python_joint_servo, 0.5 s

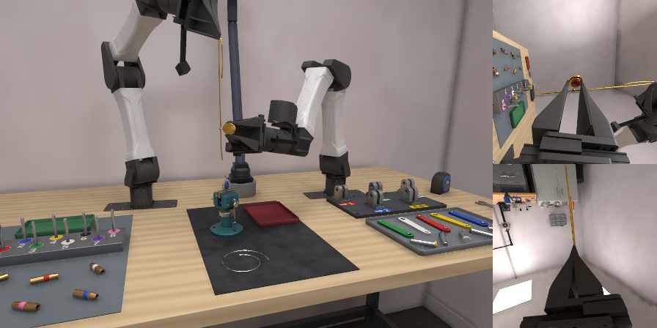R joints 35 -15 75 46 93 -5, 360 -105 1242, 81 51 -28, -55 83 -10, 0. L joints 52 10 137 -69 81 -97, 375 -80 1069, 47 -86 20, -24 10 97, 20. Camera 984 -165 1132, -96 18 -21, 18 98 0
right.servo_j([0.616, -0.259, 1.315, 0.804, 1.628, -0.087])
right.gripper.move(0.000)
left.servo_j([0.912, 0.178, 2.388, -1.202, 1.413, -1.699])
left.gripper.move(0.020)

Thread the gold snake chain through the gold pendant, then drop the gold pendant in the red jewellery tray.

right.servo_j([0.611, -0.310, 1.502, 0.756, 1.620, -0.087])
left.gripper.move(0.017)
